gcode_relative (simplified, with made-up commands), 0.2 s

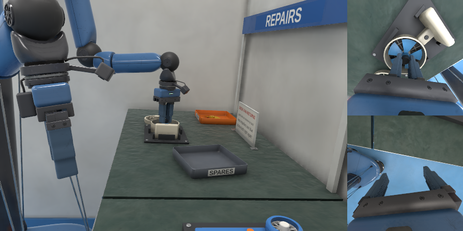R 450 -442 146, 17 -2 -98, 62 -78 12, 94. L 471 222 56, -1 0 -100, -66 -75 0, 21. Base. Camera 700 -825 335, -18 95 -24, 98 20 7

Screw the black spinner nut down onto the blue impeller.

T2 G91 G1 X0.1 Y0.1 Z0.5 A-0.2 B0.0 C-23.8 S0.0
